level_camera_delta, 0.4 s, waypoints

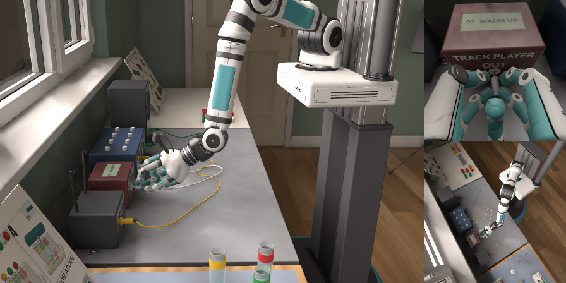R -191 569 1174, -81 59 1, 48 65 58, 23, tips 0 -26 147, 23 -8 147, 8 8 145, 12 -17 93, -9 -3 144. Base. Camera 1357, 0 35 94, 100 -1 0

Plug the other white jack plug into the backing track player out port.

R492498499500500500485t500500500i500500500m489490491r500500500l513507491 B500500500
